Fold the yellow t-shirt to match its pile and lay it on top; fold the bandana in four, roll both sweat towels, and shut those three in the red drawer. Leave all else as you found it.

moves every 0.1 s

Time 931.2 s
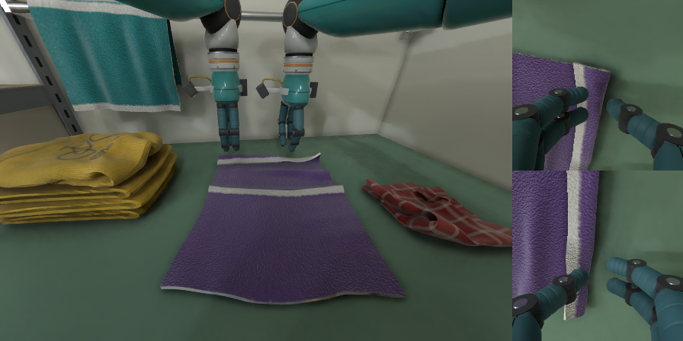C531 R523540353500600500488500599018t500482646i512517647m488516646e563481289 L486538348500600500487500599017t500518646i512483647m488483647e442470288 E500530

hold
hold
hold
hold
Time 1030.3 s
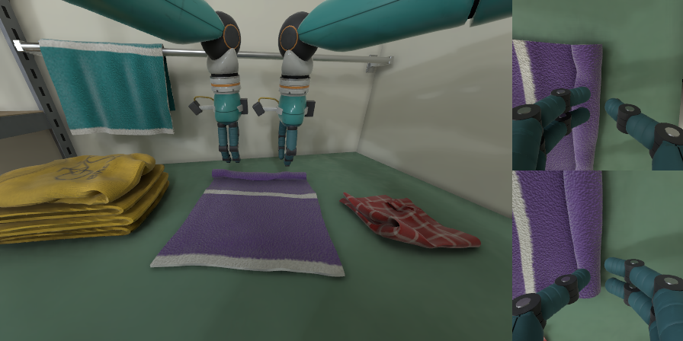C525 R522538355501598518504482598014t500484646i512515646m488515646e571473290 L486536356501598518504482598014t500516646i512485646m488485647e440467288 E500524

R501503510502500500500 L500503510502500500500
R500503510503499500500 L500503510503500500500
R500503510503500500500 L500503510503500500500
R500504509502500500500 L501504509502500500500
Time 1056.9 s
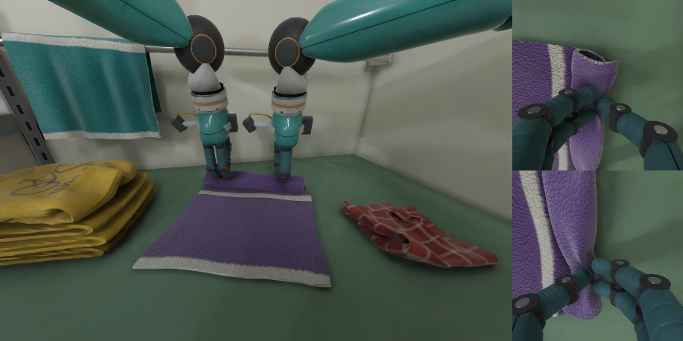C525 R518543343503595530509470595000t500485645i512503646m488502646e578474289 L482542343503595530509470595000t500508646i512491647m488492647e426458285 E500524

R499497490512500499500 L499497491512500499500
R499498491513500499500 L500498491512500499500e492487496
R500499491513500499500 L499499491512500498500
R499501490512500498500 L499500491513500498500
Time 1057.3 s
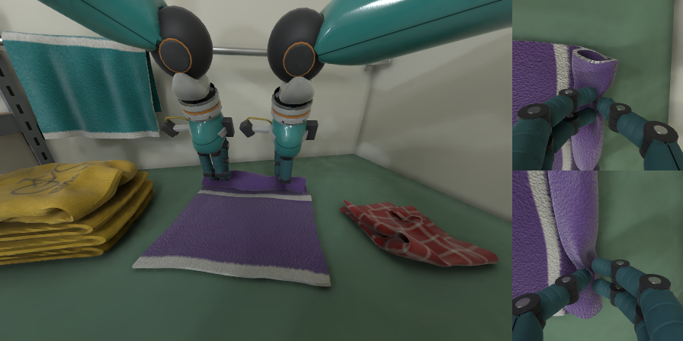C525 R517542339504588548509452587000t500485645i512503646m488502647e583472288 L481540339505588547508452587000t500508646i512491647m488492647e421453283 E500524

R499501490513500498500 L499501491513500499500
R499502490513500499500e501501499 L498502491512499499500
R499503491513500499500 L499503491513499499500
R499501493510500499500 L500502493510500499500
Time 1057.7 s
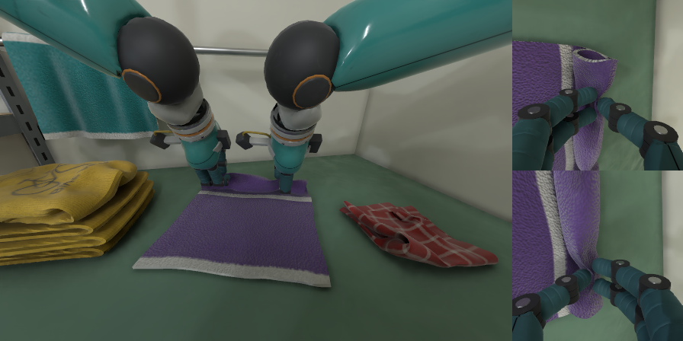C524 R517543336506577564507436577000t500485645i512503646m488502647e583473287 L481541336505577563507436577000t500508646i512491647m488492647e418455282 E500524

L500502496505500499500
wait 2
R500501500
L500501500
hold
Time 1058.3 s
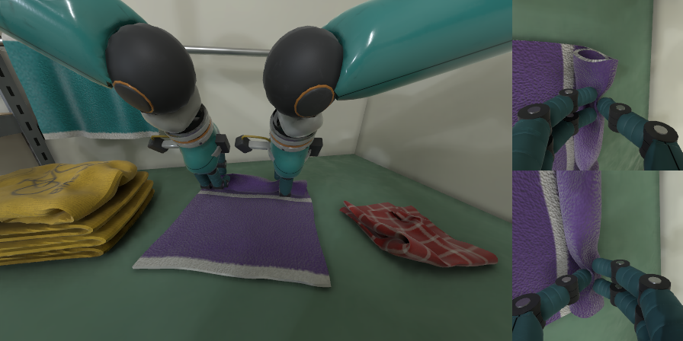C525 R517543335506576565507435575000t500485645i512503646m488502647e583474287 L481541335506575566507434575000t500508646i512491647m488492647e417457282 E500524

R500501500 L500502500
hold
R500501499 L500501499
hold
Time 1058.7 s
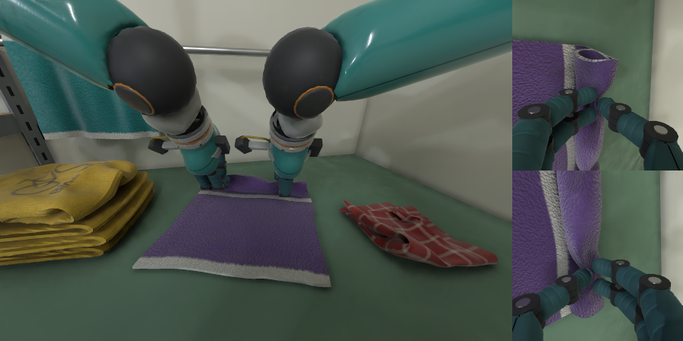C525 R517543335506576565507435575000t500485645i512503646m488502647e583474287 L481541335506575565507434575000t500508646i512491647m488492647e417457282 E500524

R500501500
R500501500501500500500
R500502497503500500500 L499502497503500500500
R499503493506500499500 L499503494506500499500
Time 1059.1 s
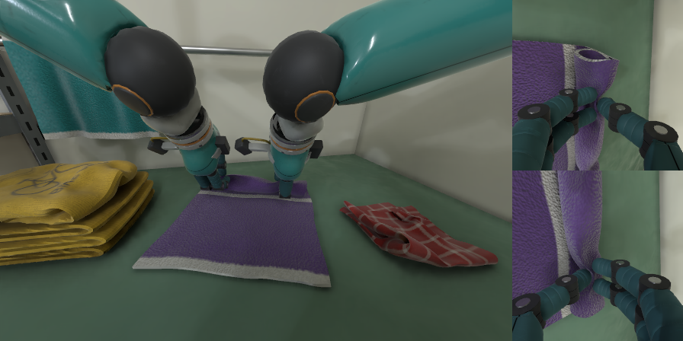C525 R517543335506574567507433574000t500485645i512503646m488502647e583475287 L481542335506574567507433574000t500508646i512491647m488492647e417458282 E500524

R499504491508500499500 L498504492507500499500
R499503491508500499500 L499503492507500499500
R499503492 L500504492505500499500
R499504493502500500500 L500504493
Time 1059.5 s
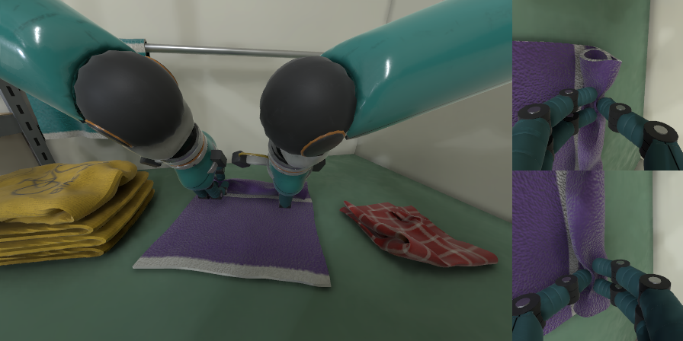C525 R517544331507568573506426567000t500485644i512503646m488502647e582478288 L481543331507568573506426567000t500509646i512491647m488492647e416462282 E500524

R499505493 L499504493501500500500
R499505493 L499505493
R499504493 L499505493
R499504493 L499504494
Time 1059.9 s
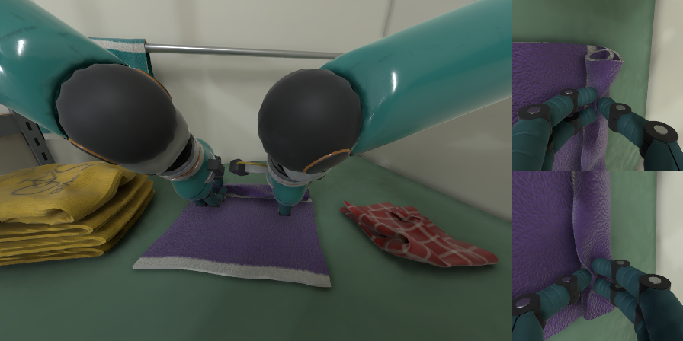C525 R516546328507567574506426567000t500485644i512503646m488502647e581480287 L481545328507567574506426567000t500509646i512491647m488492647e415464282 E500524

R499504492e498500500 L500504494
R500504493e498500501 L500504494
R500502496 L500502496
hold
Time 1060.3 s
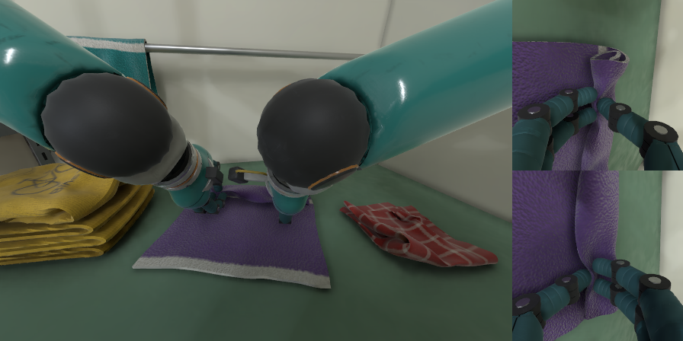C524 R516548325507567574506426567000t500485644i512503646m488502647e581480288 L480546326507567574506426567000t500509646i512491647m488492647e415465283 E500524

hold
L500500500
R500500499498500500500 L499500499499500501500
R500499497492500501500t500506498i500497498m500497497 L499500498492500501500t500491495i500506497m500505497
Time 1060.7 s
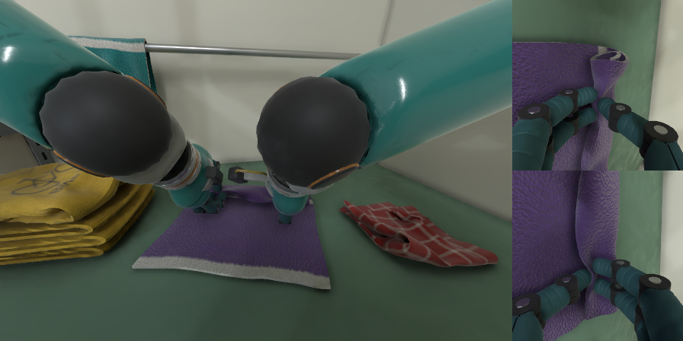C525 R516548325507568573506426567000t500485644i512503646m488502647e581480288 L480546326507567574506426567000t500509646i512491647m488492647e415465283 E500524

R500498495486500502500t500501500i500506500m500507499 L500498498485500502500t500501498i500498499m500498499
R500499496482500502500t500498501i500512500m500513500 L500497499482500502500t500508499i500493500m500493500
R500499499481500501500t500497501i500512500m500513500 L500498499482500502500t500508499i500493500m500492500
R500498500482500501500t500497501m500509501e503489500 L500498500482501502500t500507500i500494500e508479499
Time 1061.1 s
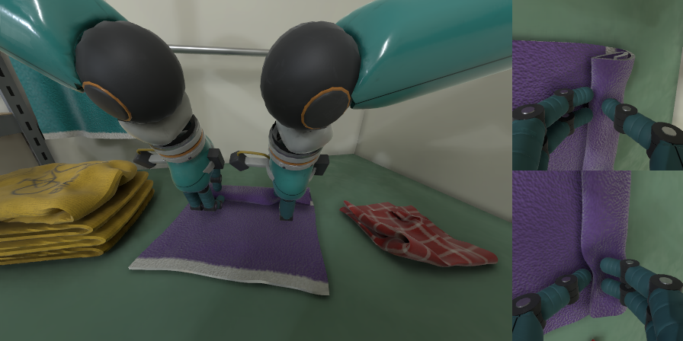C524 R516548323506584555508445583011t500484645i512513646m488513646e584477287 L480546325505583555508445583011t500515645i512486647m488487646e416457282 E500524

R500497501482500502500i500503500m500503500 L500498501482501502500t500503500i500497500m500497500
R500497501483500502500 L500498501482500502500i500499500
R500499501484500502500 L500499500484500502500
R500500501487500501500 L501499500488500501500
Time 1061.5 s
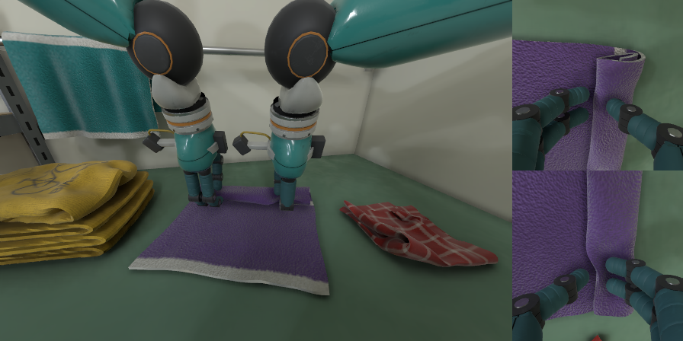C525 R516547323503595532509468594016t500483646i512516646m488516646e584474287 L480545324503595532509468594016t500517645i512484647m488484646e420451282 E500524

R500501500492500501500 L501500500491500501500
R499500500496500501500
R500500500
hold
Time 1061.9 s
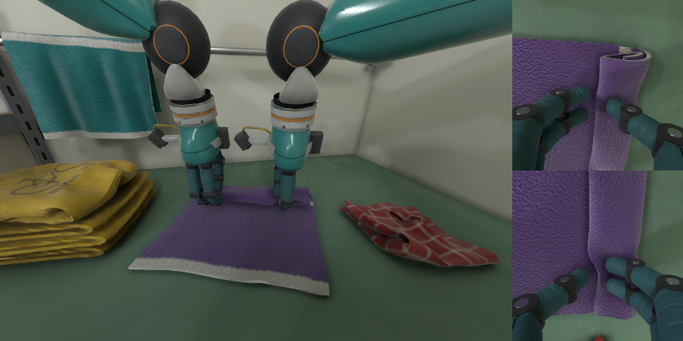C525 R516547323502597524510476597016t500483646i512516646m488516646e584474287 L480545324502597524509476597016t500517645i512484647m488484646e421452283 E500524

hold
R500495499t500496500i500504500m500505500 L499495499t500505500i500495500m500495500
R500489498t500493500i500507500m500507500 L499490499499500500500t500507500i500493500m500493500
R501488500497500500500 L500488501497500500500
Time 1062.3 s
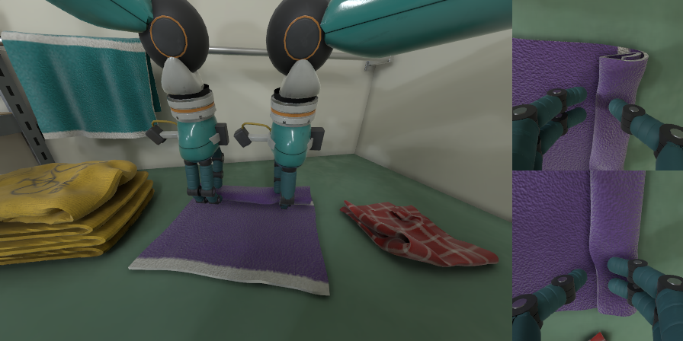C525 R516545322502597524509476597023t500479646i512519646m488519646e584473287 L480543324502597524509476597024t500521645i512480647m488480646e420451282 E500524

R501490503494500500500 L501491503494500501500
R501492506491501501500 L501494508491500501500
R501494509489501501500 L502496512489501501500
R502496510489501501500 L502498514489501502500
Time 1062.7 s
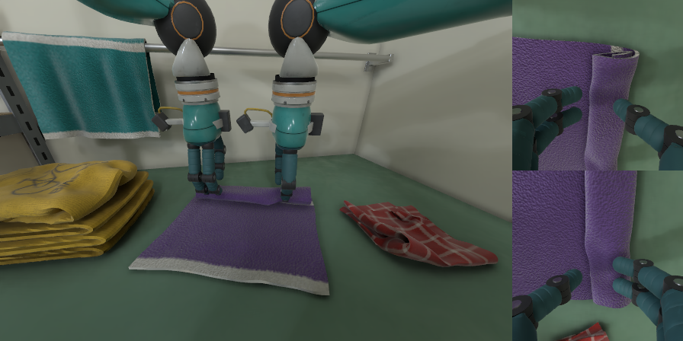C525 R516541324501599511510489599030t500476646i512523646m488523646e583472288 L481540327501599511510489599030t500524645i512477647m488477646e423452283 E500524

R502497511490500501500 L503498514490501502500
R502499512491500501500e489500502 L502500514492501501500
R501501512493500501500 L502501514493500501500
R501502513495501500500 L501503513494500501500
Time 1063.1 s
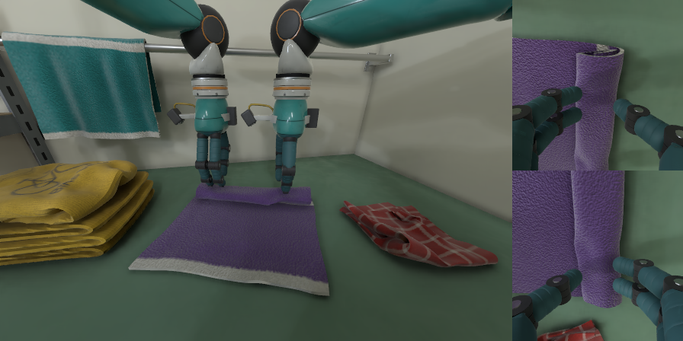C525 R517540329500600498511502599030t500476646i512523646m488523646e578473289 L482540333499600498511502599030t500524645i512477647m488477646e430458286 E500524

R502505512495500500500 L502505512495500500500
R502507511495500501500 L501507510495500501500
R501510507494500501500 L500510507493500502500
R500512504493500501500 L500512503492500501500
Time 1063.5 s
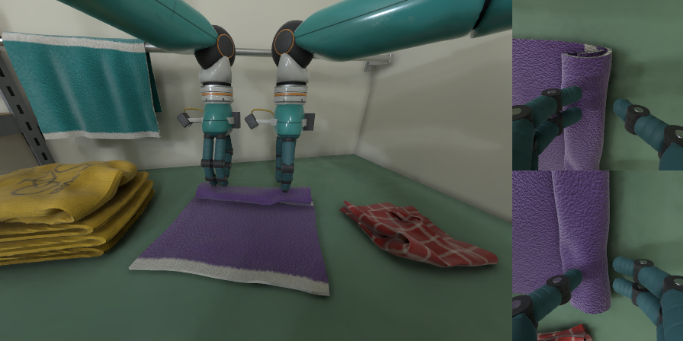C525 R517544333499599489511511599030t500476646i512523646m488523646e572476289 L482542337498599488511512599030t500524645i512477647m488477646e438465288 E500524

R500513502494500501500 L500514501492500501500
R499513499495500500500 L500514500494500501500
R500513499497500500500 L500513498497500501500
R500508499 L500508499499500500500
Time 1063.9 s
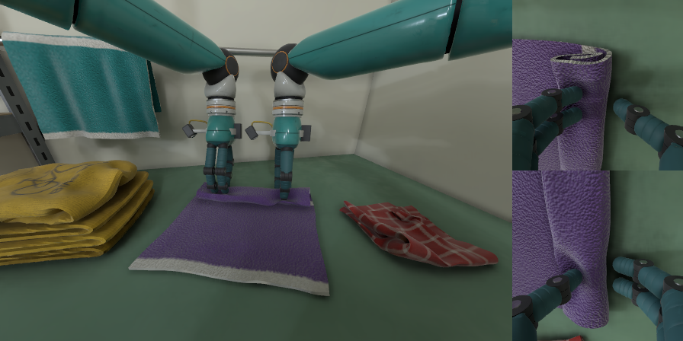C525 R517549333498598481511519598030t500476646i512523646m488523646e568480289 L482548337498598479511521597030t500524645i512477646m488477646e445472288 E500524

hold
R500502500 Lm500499501
hold
Rt500504500i500496500m500497500 Lt500497501i500503501m500502501e500497500
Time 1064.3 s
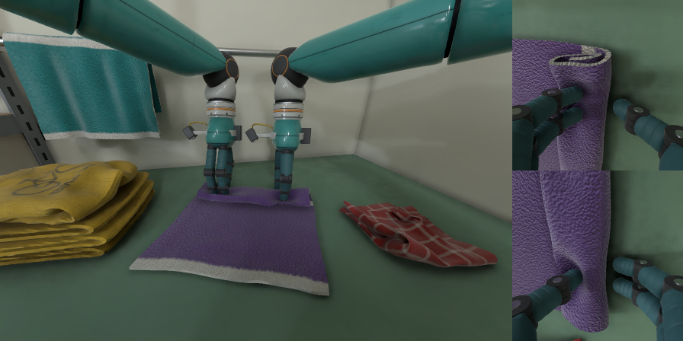C524 R517550333498598481511519598029t500476645i512523646m488523646e568481289 L482548337498598479511521597029t500524645i512477646m488478646e445473288 E500524

R500502500499500500500m500496500 L500502499t500496500i500504500m500504500
R500502499498500500500t500504500i500496500m500496500 Lt500495500i500504500m500504500
R500502499t500505500i500496500m500496500 L500502499t500495500i500505500m500504500
R500501498i500496500m500496500 L500502498t500495500m500504500
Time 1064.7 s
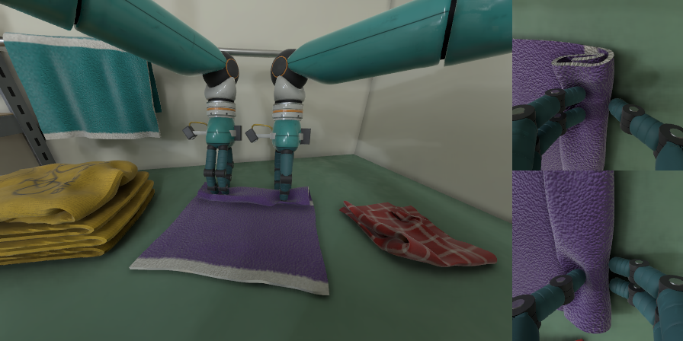C524 R517550332498598479511521597021t500480645i512518646m488518646e567481290 L482548336498598478511522597021t500519645i512481646m488481646e445472288 E500524

R501500498t500504500i500496500m500496500 L500501498502500500500t500495500i500504500
R500501498502500500500t500505500i500495500m500496500 L500501498t500495500i500505500m500504501
R500501498i500495500m500496500 L500501498502500500500t500494499
R501501499502500500500t500502500i500495500m500495500 L500502499503500500500t500494499i500505500m500504500
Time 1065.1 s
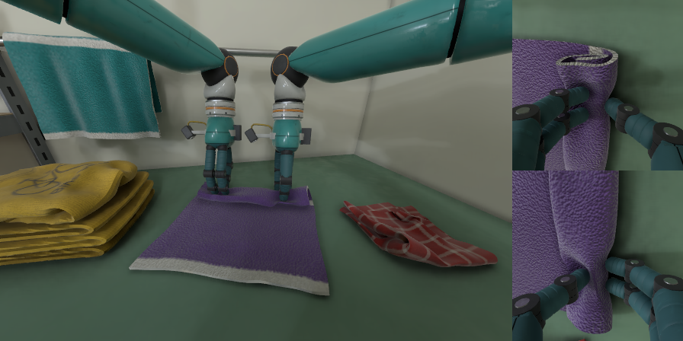C524 R517550331498598480511520597014t500484646i512515647m488515647e569481289 L482548335498598480511520597014t500515646i512484647m488484647e443470288 E500524

R501501500502500499500t500499500i500494500m500495500 L500502500t500494500i500505500m500506500
R500501500502500499500i500493500m500494500 L500502500502500499500t500499500i500506500
R500501500502500500500i500492499m500494500 Li500507499m500507499
R501501500502500500500i500492499m500493499 L500503500502499500500t500494497i500504498m500504498
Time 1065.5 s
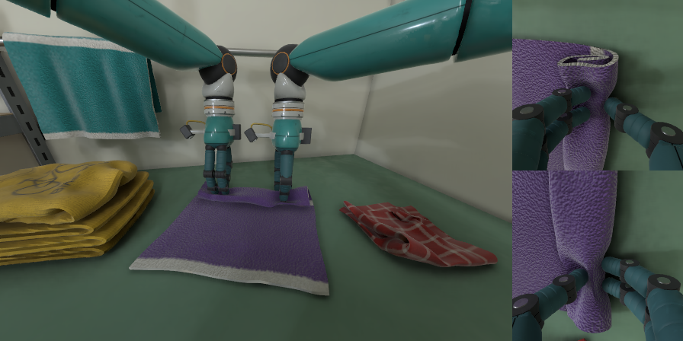C524 R517549331498599483511517598013t500482646i512511648m488511648e570480289 L482547335498598483512517598013t500516647i512485648m488486648e441469288 E500524

Ri500491499m500492499 L500503501t500489496i500506497m500507497
Ri500491499m500492499 L500503501501500500500t500485494i500509496m500510496
R500502500i500491498m500492498 Li500510496
Rt500505499i500494497m500495498 Lt500489496
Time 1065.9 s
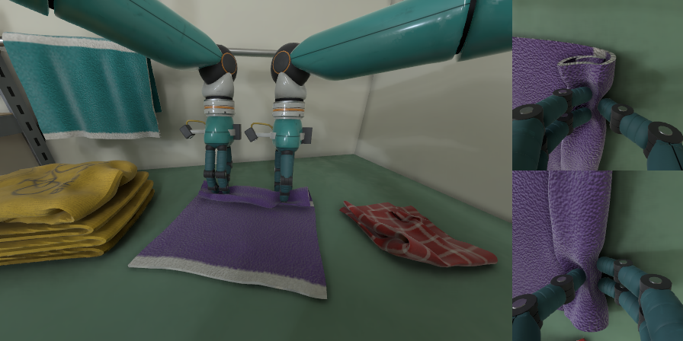C524 R517549331498599484511516598010t500479646i512507649m488507648e571480289 L482547335498599484511516598005t500509644i512487647m488487647e440468288 E500524

Rt500510497i500491496m500493496
Rt500514495i500489494m500490495 Li500509497
Rt500515495i500488495m500489495
Ri500489495
R501502499501500500500t500513495 L499503500501500500500
R500500497505500499500 L499502499506500499500
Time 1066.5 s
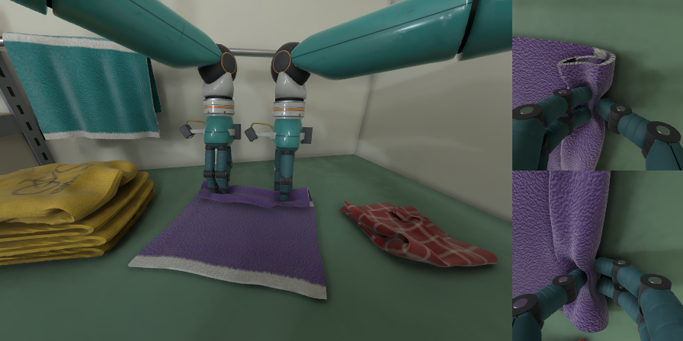C524 R517549331498599486511515598007t500481646i512505647m488506647e571480289 L482547335498599485511515598004t500508644i512486647m488487647e440468288 E500524

R500498495510501498500 L499500498511500499500
R500496494513500498500e519488498 L499497497513500499500
R500495494513500499500e518487498 L499496497513500498500
R500494494513500499500 L499495496513500498500
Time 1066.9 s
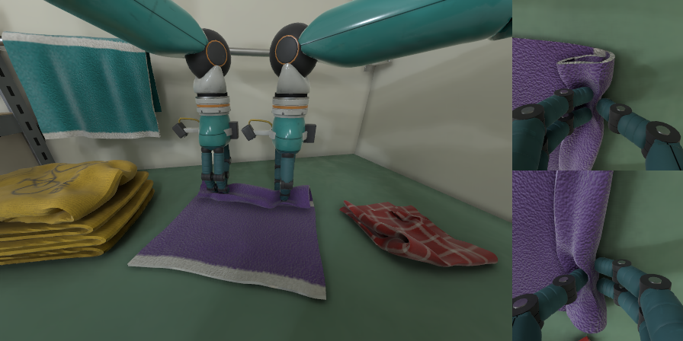C524 R517547329500600504511496599006t500482645i512505647m488506647e578475289 L482546334500600504511496599003t500508645i512488646m488487647e431461287 E500524

R500494494513500499500 L500493495513500498500m500509497e485478494
R500493494512500498500 L499493494512500498500i500508497
R500494493511500498500 L499493492511500498500
R499495492511500499500 L499494491511500498500i500508497
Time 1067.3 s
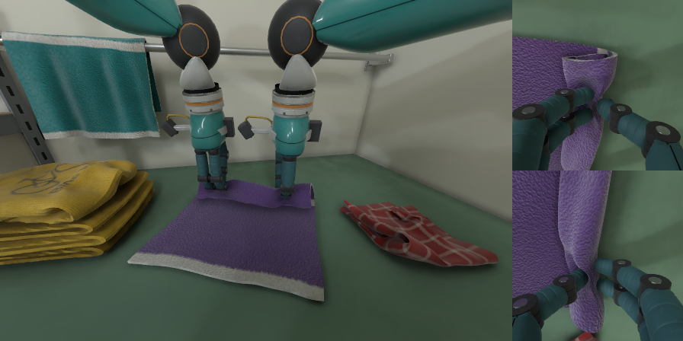C525 R517544327503597522511478597006t500483645i512505647m488506647e583472288 L481543331503597522511478597002t500508645i512489646m488489646e425452284 E500524

R499496491511500499500 L499495491511500499500
R499496491512500498500 L499497491512500499500m500508497
R499497491512500498500 L499497491512500498500
R499498491512500499500 L498498490512500498500m500508497
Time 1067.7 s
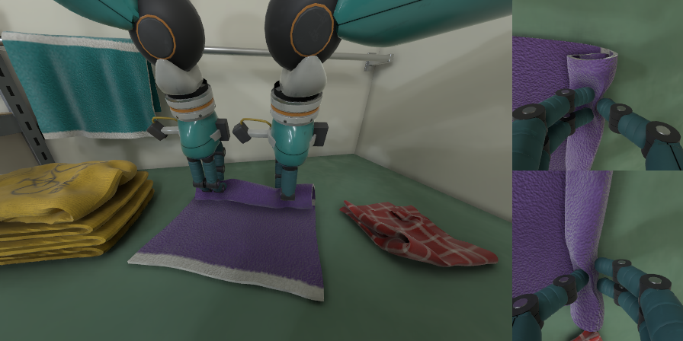C525 R516542323504592539510460591006t500483645i512505648m488506647e585470287 L481541328505592540510460591002t500508645i512489646m488489646e421447281 E500524

R499500491513500499500 L498499490512500499500
R499501491513500498500e496500501 L499501490513500499500e496501499
R499502490513500498500e493501501 L499502490513500498500t500490495e496505500
R499501490513500498500 L499502490513500498500
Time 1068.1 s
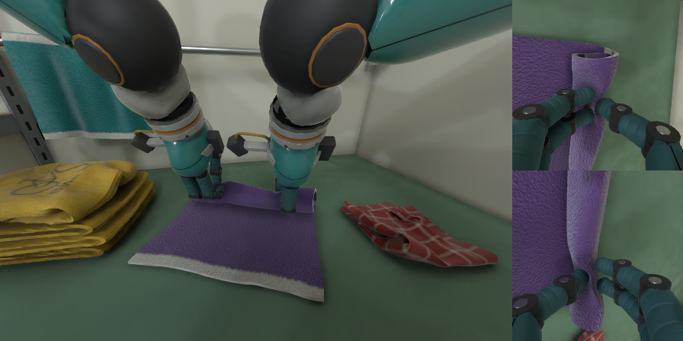C525 R516542320506582557509443581005t500483645i512505648m488506648e583470288 L481541324506582557510443581002t500508645i512490646m488490646e419448281 E500524

R499503490512500499500 L498503490512499498500
R498504491509500499500 L499504490509499499500
R499504492507500499500 L499504491507500499500
R499505492505500499500 L499505491505500499500
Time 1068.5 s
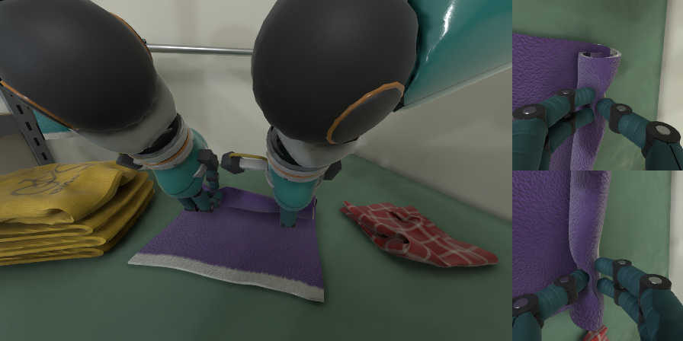C525 R515543316507574567508432573005t500483645i512505648m488506648e580474288 L480542320508574567508432573001t500508645i512490646m488490646e417453281 E500524

R499505491504500500500 L498506491504500499500
R499505491 L499505491
R499506492502500499500 L499505492501500500500
R499506492 L499506492501500500500
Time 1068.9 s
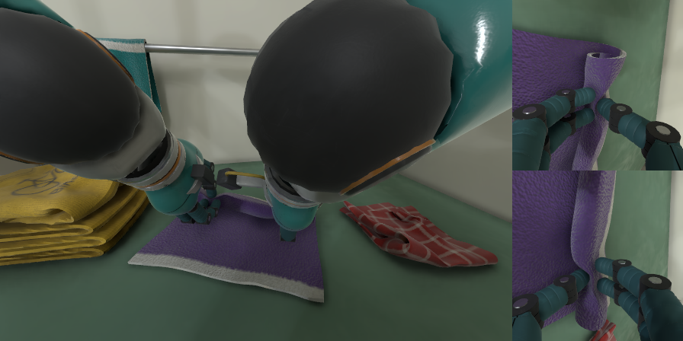C525 R515545312508571570508429570005t500483645i512505648m488506648e578477288 L480544316508571570508430571001t500508645i512490646m488490646e417457282 E500524

R499506492e495503501 L499506492
R499506492 L499506491
R499505493 L499506492
R500504496 L499504495
